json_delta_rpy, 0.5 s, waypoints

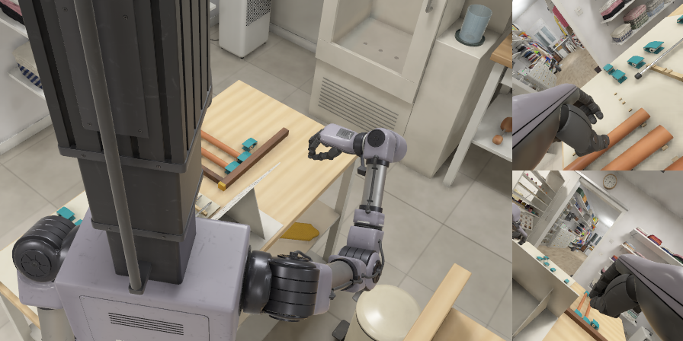R 602 -250 1143, 17 47 -87, 30 81 50, 0, tips 13 40 124, 21 50 125, 5 49 125, -12 41 60, -27 39 55. L 301 348 876, 1 0 -100, -56 -83 0, 28, tips 15 -25 125, 22 -69 125, 5 -69 125, -11 -40 66, -27 -38 60. Base. Camera -510 -199 2231, 68 6 -73, 15 -99 5

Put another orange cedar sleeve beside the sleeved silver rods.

{"right": {"position": {"x": -0.2, "y": 0.0, "z": -0.2}, "thumb": {"thumb_x": 0.2, "thumb_y": 3.3, "thumb_z": -1.0}, "index": {"index_x": 0.0, "index_y": -1.5, "index_z": -0.6}, "middle": {"middle_x": 0.0, "middle_y": -1.4, "middle_z": -0.6}, "ring": {"ring_x": 0.0, "ring_y": -0.3, "ring_z": -0.5}, "little": {"little_x": 0.0, "little_y": 0.0, "little_z": 0.1}}, "left": {"position": {"x": -23.1, "y": 8.6, "z": -8.4}, "rotation": {"roll": 0.0, "pitch": 0.5, "yaw": 4.2}, "grip": 0.30, "thumb": {"thumb_x": 0.1, "thumb_y": 0.2, "thumb_z": 0.4}, "index": {"index_x": -0.1, "index_y": -0.2, "index_z": 0.0}, "middle": {"middle_x": 0.0, "middle_y": -0.2, "middle_z": 0.1}, "ring": {"ring_x": 0.0, "ring_y": 0.4, "ring_z": 0.6}, "little": {"little_x": 0.0, "little_y": 0.0, "little_z": 0.1}}, "base": {"forward": -0.1, "left": 0.0, "turn_left": 0.0}}
